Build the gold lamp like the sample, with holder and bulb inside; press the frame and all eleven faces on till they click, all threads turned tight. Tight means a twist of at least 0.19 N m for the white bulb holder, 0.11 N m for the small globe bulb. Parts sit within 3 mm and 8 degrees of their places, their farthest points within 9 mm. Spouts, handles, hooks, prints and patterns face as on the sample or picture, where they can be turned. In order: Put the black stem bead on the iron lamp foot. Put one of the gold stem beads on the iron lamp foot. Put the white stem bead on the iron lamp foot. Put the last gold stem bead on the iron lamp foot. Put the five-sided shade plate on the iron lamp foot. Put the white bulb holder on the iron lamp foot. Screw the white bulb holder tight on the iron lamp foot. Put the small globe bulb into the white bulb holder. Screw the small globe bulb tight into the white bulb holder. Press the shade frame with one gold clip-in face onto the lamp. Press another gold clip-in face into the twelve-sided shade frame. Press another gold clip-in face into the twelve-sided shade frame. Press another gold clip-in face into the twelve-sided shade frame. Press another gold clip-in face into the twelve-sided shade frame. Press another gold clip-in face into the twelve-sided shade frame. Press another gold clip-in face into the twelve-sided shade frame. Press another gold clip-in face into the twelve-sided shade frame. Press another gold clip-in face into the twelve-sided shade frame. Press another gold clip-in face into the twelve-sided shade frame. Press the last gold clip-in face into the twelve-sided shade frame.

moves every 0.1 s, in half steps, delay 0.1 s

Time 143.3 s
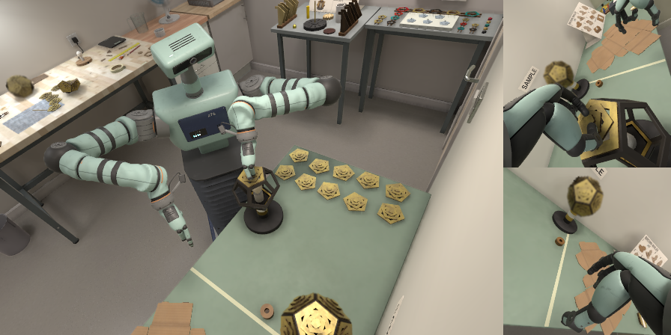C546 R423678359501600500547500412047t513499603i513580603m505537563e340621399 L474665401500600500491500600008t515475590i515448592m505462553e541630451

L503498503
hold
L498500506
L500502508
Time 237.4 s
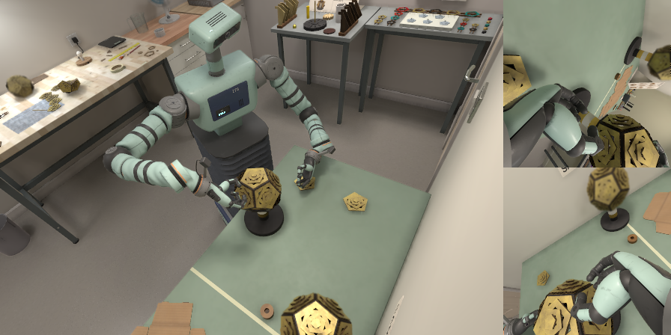C546 R468662383569543559531556423013t514522590i514557591m505536562e367643413 L511700421436455437513413548014t514479590i514442591m506463562e537716533

hold
hold
hold
hold
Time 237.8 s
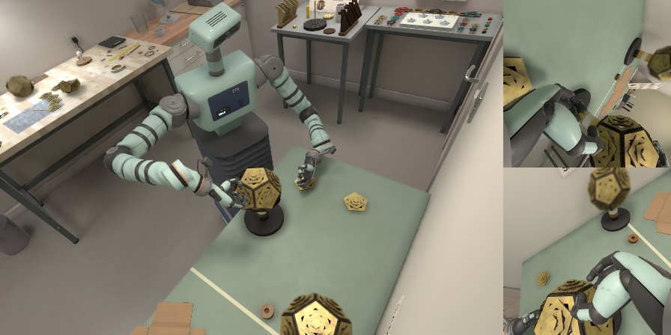C546 R470662383569543559531556423013t514522590i514557591m505536562e368643413 L512701421437455437514413548014t514479590i514442591m506463562e537716533

hold
R507494506 L508498500501502496500
R515490513 L519500499501504490500
R537482532495498503500 L537502494502508478500
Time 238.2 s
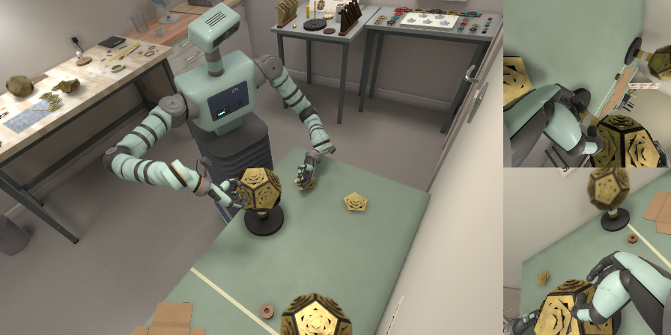C546 R470662383569543559531556423013t514522590i514557591m505536562e368643412 L513701421436456437513413548014t514479590i514442591m506463562e537715533

R558476552491498508500 L557502490504512464500
R573480565488496513500 L564502487507516454500
R581492573483494516500 L560500488509520448500
R578506575478492519500 L551498490507520446500
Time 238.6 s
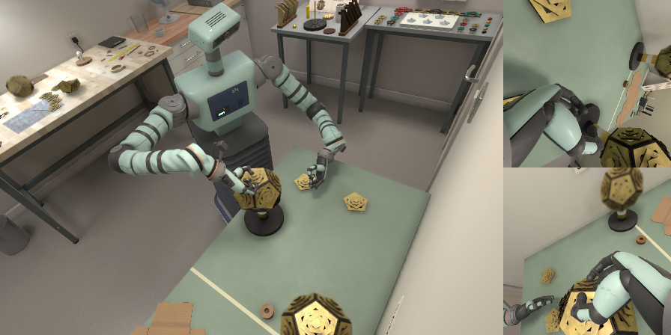C546 R481659393565550557529553421013t514522590i514557591m505536562e376640410 L523703419421476443495411545014t514479590i514442591m506463562e547706528

R572520575475492522500 L545496490508520444500
R565530571472490525500 L538496490508520444500
R558538565469488526500 L536496492508518444500
R551546561469490526500 L534496491508518444500
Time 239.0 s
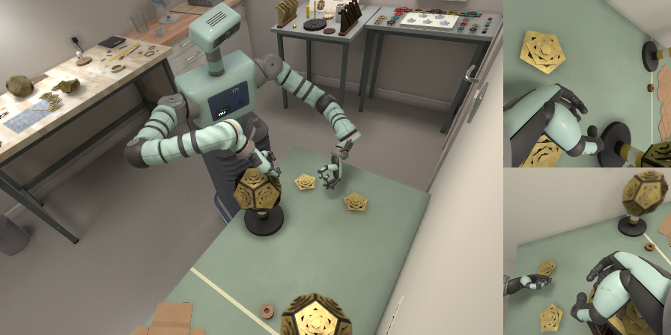C546 R497664408551570550527542414013t514522590i514558591m505536562e394633408 L533704416411515456465417543014t514479590i514442591m506463562e555693519

R547552560467490528500 L530496490510520445500
R544556557467488528500 L528498491510520445500e499460460
R541560553467488526500 L528498491508520444500e496468463
R537568552467488526500 L528498491508520444500
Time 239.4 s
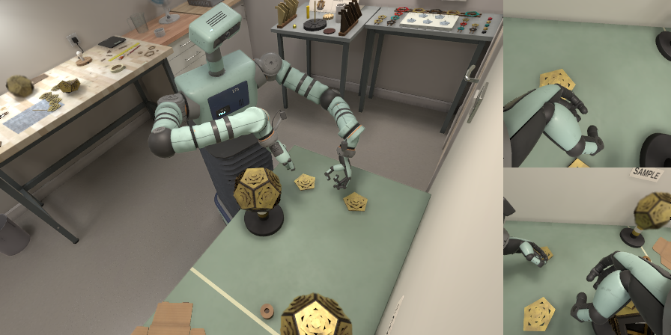C546 R508677421530589534527526407013t514522590i514558591m505536562e415628412 L541706415421554472440435545014t514479590i514442591m506463562e557682512

R535574552468490524500 L528498491508520444500
R534580549474492519500 L530500490508520444500
R530588548476492518500 L532504491508520444500
R524590540479494515500 L534506489507520446500
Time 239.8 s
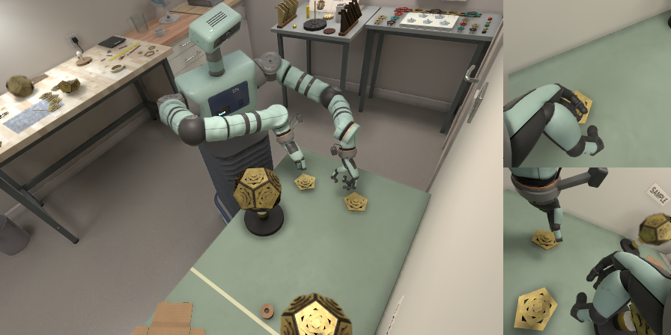C546 R516694431510599513531510406013t514522590i514558591m505536562e437628421 L549708413447584487425461553014t514479590i514442591m506463562e557675505

R518586532485494510500 L537508488507518446500
R508566521490496505500 L543518488507518448500
R501542511493498502500 L543526488507516456500
R499518504498500501500 L528524491503510470500
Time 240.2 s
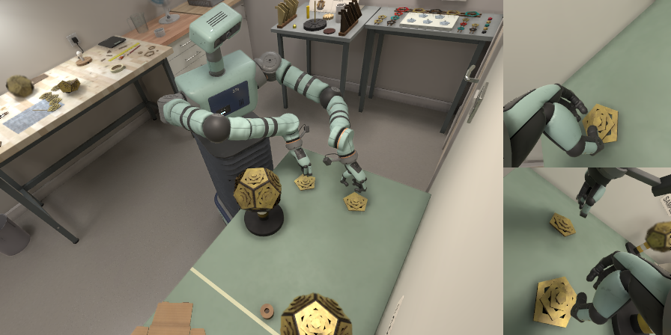C546 R520713438500600501535501406013t514522590i514558591m505536562e451637430 L560711410484599498423489563014t514479590i514442591m506463562e555673501

R498502501 L511516497501506482500
L502508501
L498500501
hold
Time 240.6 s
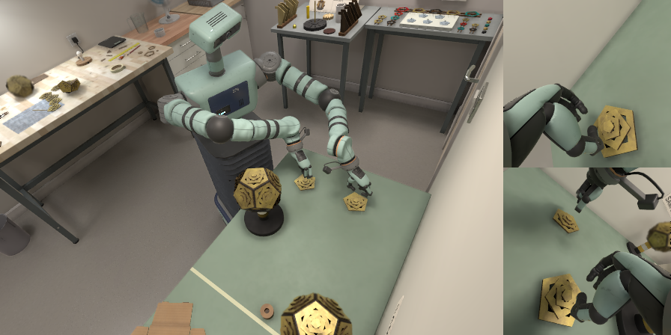C546 R520716438500600500535500406013t514522590i514558591m505536562e452638431 L565716409500600500426500568014t514479590i514442591m506463562e554674500

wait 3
R496498499 L496496501
hold
hold
R496496501
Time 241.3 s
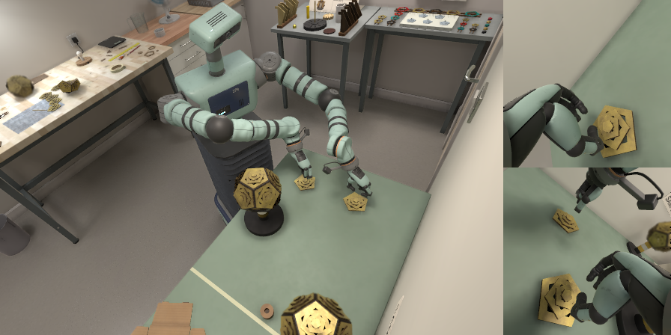C546 R520716438500600500535500406013t514522590i514558591m505536562e452638431 L565716409500600500426500567014t514479590i514442591m506463562e554674500

hold
L498498501
R498504501 L496504501
R498514501 L496514501
R497526503 L496526499
R496536505 L494536498
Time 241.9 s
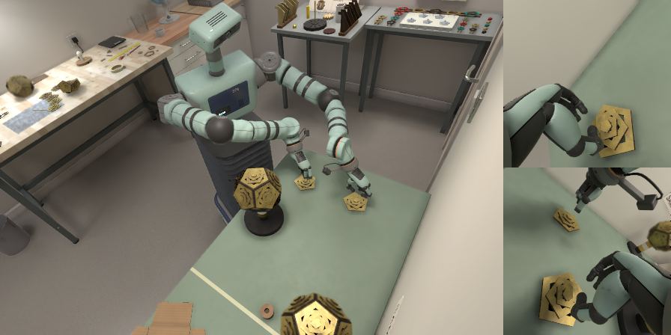C546 R520718438500600500535500406013t514522590i514558591m505536562e452640431 L565718409500600500426500567014t514479590i514442591m506463562e553675500

R497534503 L494534498
R498526501 L496526499
R497518503e499524498 L496516501499502498500
R496510501 L497508503
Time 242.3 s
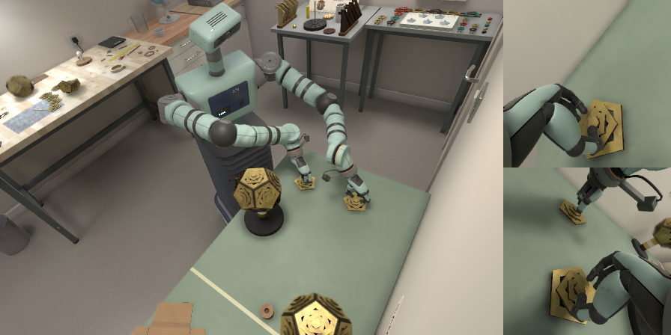C546 R520726438500600500535500406013t514522590i514558591m505536562e453645432 L564726408500600500426500567014t514479590i514442591m506463562e551678499

L498502501500500500500
hold
R498496501
Rt500503500i500498500 Lt500498500i500502500
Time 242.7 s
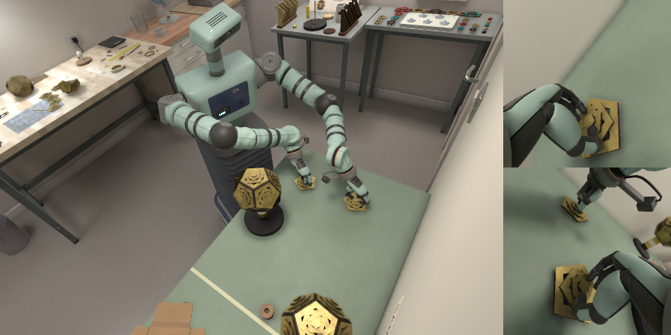C546 R520727438500600500535500406013t514522590i514557591m505536562e453647431 L564727408500600500427500568014t514479590i514442591m506463562e551679499

Rt501505500i501495500 Lt501495500i501504500
hold
Ri500495500 Li501504500
Rt500498500i500499500 Li500504500
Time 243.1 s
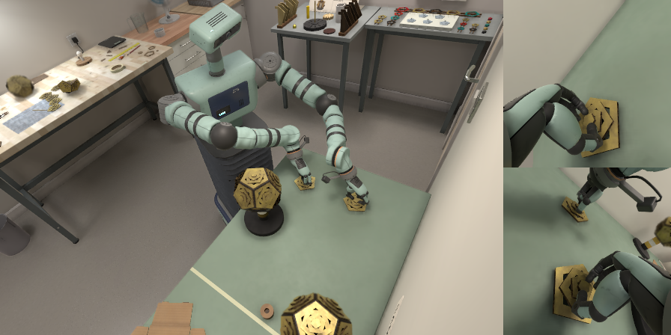C546 R520727438500600500535500406008t515525591i515554592m505536562e453647431 L564727408500600500427500568008t515475590i515446591m506463562e551679499

R498498501t500500499i500498499m500500498 Lt500503500i499500500
Rt500501499m500500497 Lt500500499i500502499m500500499
Rt500502499i500497499 Lm500500497
Rm500500497 Lt500498499i500503499
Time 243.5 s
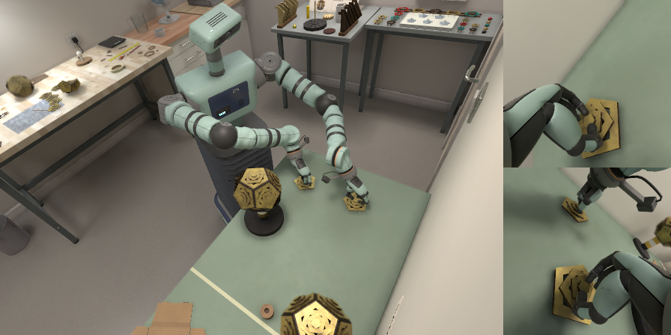C546 R520727439500600500535500406008t514524590i515553591m505537560e453647431 L564727408500600500427500568008t515476590i515447591m506463561e551679499

Li500502500m500500497
Lm500500498
hold
hold
R498494501 L498494501
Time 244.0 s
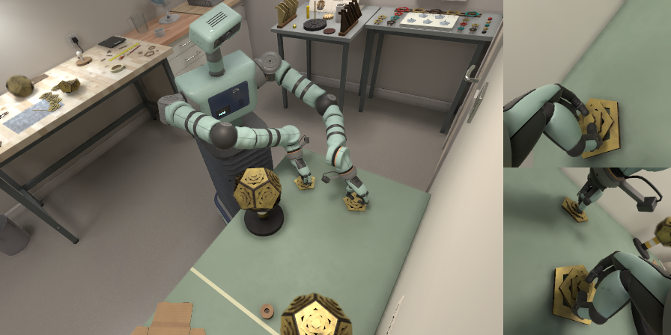C546 R520727439500600500535500406008t514524590i515553592m505537558e453647431 L564727408500600500427500568008t515475590i515447592m506463558e551679499

R498486501 L498490501
R498466499 L499478504t500498500i501503499m500500499
R496444499 L504468507
R496414501 L527462520
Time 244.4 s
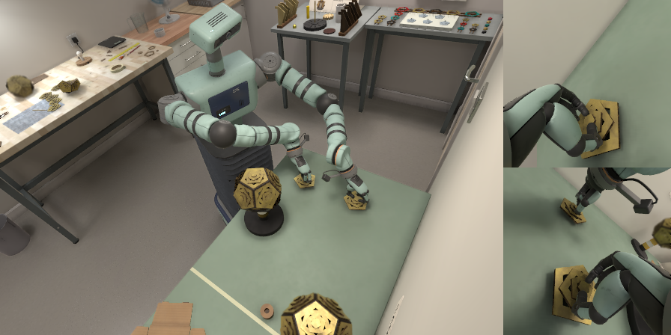C546 R520722438500600500535500406008t514524590i515553592m505537558e453644431 L565725408500600500427500568008t515475590i515447592m506463557e551679500

R498396501 L553462534t500497499i500503499
R497416503 L566472544
R497446503t500503499m500500499 L568480545e529482538
R498472499500500500500 L551488533i500504498m500500499
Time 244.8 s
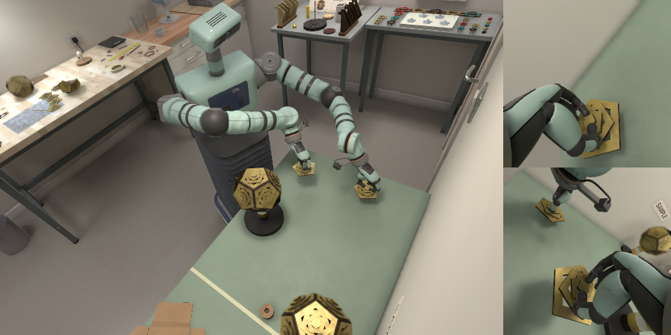C546 R520704439500600500535500406008t514524590i515553592m506537558e450631431 L577718416500600500427500568008t514476591i515448592m506463557e557676506

L531492522i501504498
L514494510
Rm500501499
hold
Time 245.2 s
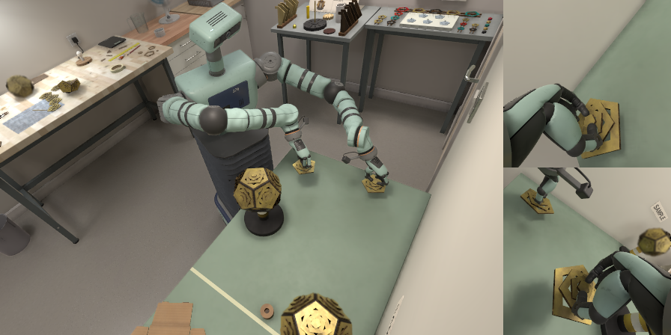C546 R520702438500600500535500406008t514524590i515553592m506537557e449629431 L584717420500600500427500568008t514476591i515448592m506463556e561673511

hold
B500500501
B500496507
B501487518
L494496500 B502478531
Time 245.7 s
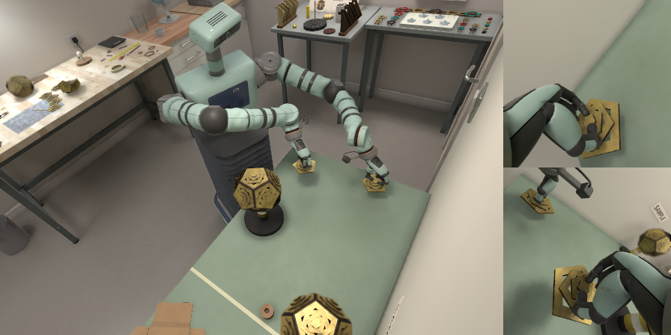C546 R521702439500600500536500407009t514524590i515553592m505537556e449629430 L584718421500600500426500567008t514476591i515448592m506463556e560673512

B502471543
R492496498 B503464553
B504458561
B504454568
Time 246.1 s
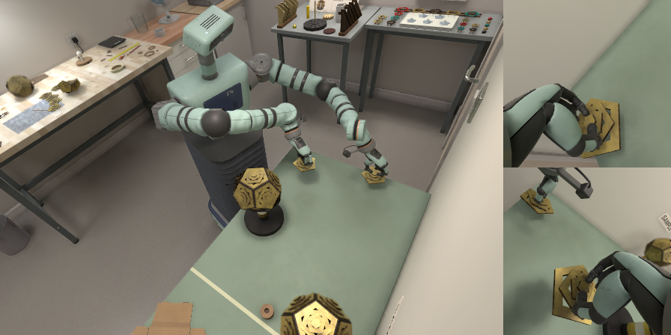C546 R521702443500600500547500412009t514524590i515553592m505537556e452629425 L586717433500600500418500557008t514476591i515448592m506463556e552673520

B505451572
B505450573
B505450573
B505453570
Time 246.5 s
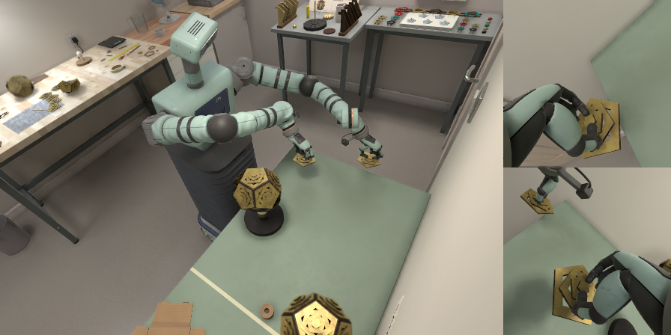C546 R521702449500600500566500425008t514524590i515553592m505537556e458629417 L587717454500600500408500538008t514476591i515448592m506463556e535673531

B505456565
B504461557
B503468548
B502475537
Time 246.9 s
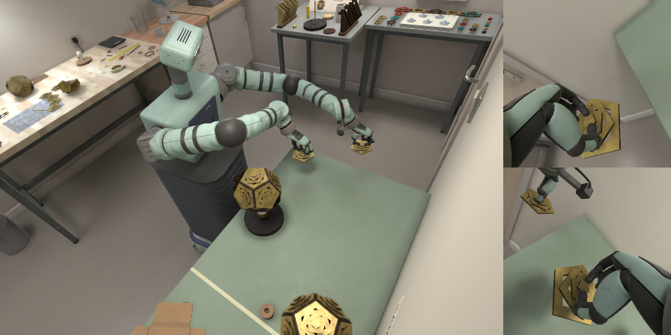C546 R521702455500600500579500439008t514524590i515553592m505537556e465629411 L584717473500600500402500519008t514476591i515448592m506463556e517674538

B501483525
B500492512
hold
hold
